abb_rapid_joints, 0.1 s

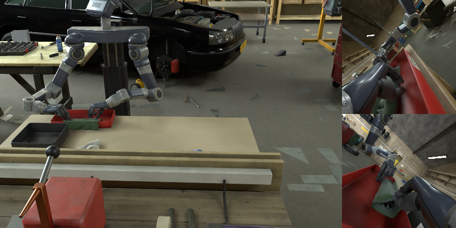R joints 60 38 -57 70 107 -94 -92, 455 -182 874, 7 62 -78, 1 78 62, 0, tips 15 44 124, 25 47 125, 4 49 125, -10 43 56, -22 42 51. L joints 59 19 -88 103 67 -60 -66, 380 -50 844, 21 -41 -89, 0 91 -42, 7, tips 15 -36 124, 24 -58 125, 6 -58 125, -10 -40 66, -22 -39 59. Torso joints 559. Base. Camera 2220 527 1744, -90 -5 -43, -5 100 -1
T_ROB_R: MoveAbsJ [59.6,38.3,-57.3,69.6,107.2,-94.5,-91.6], vmax, fine, tool0;
T_ROB_R: g_MoveTo 0.0;
T_ROB_R: Set_thumb [14.5,43.6,124.1];
T_ROB_R: Set_index [25.4,47.2,124.8];
T_ROB_R: Set_middle [4.4,49.4,124.8];
T_ROB_R: Set_ring [-9.7,42.7,55.9];
T_ROB_R: Set_little [-21.7,41.6,51.3];
T_ROB_L: MoveAbsJ [58.7,19.4,-87.6,103.3,67.2,-60.0,-66.0], vmax, fine, tool0;
T_ROB_L: g_MoveTo 6.9;
T_ROB_L: Set_thumb [15.1,-36.0,124.4];
T_ROB_L: Set_index [23.8,-57.9,125.3];
T_ROB_L: Set_middle [6.4,-58.0,125.2];
T_ROB_L: Set_ring [-9.8,-40.0,66.0];
T_ROB_L: Set_little [-21.6,-39.2,59.2];
Set_torso [559.3];
Set_base [0.0,0.0,0.0];

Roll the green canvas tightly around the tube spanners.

T_ROB_R: MoveAbsJ [58.9,39.0,-57.3,68.3,107.0,-94.8,-92.4], vmax, fine, tool0;
T_ROB_R: g_MoveTo 0.2;
T_ROB_R: Set_thumb [18.0,69.0,111.9];
T_ROB_R: Set_index [20.0,36.5,120.5];
T_ROB_R: Set_middle [5.0,37.5,118.1];
T_ROB_R: Set_ring [-9.8,43.0,55.7];
T_ROB_R: Set_little [-21.0,41.5,51.0];
T_ROB_L: MoveAbsJ [58.2,19.6,-87.2,102.8,67.5,-59.8,-66.3], vmax, fine, tool0;
T_ROB_L: g_MoveTo 6.8;
T_ROB_L: Set_thumb [15.2,-35.8,124.7];
T_ROB_L: Set_index [23.4,-57.7,126.0];
T_ROB_L: Set_middle [6.7,-58.0,125.7];
T_ROB_L: Set_ring [-9.8,-40.2,65.7];
T_ROB_L: Set_little [-21.4,-39.2,59.2];
Set_base [-0.1,0.0,0.0];
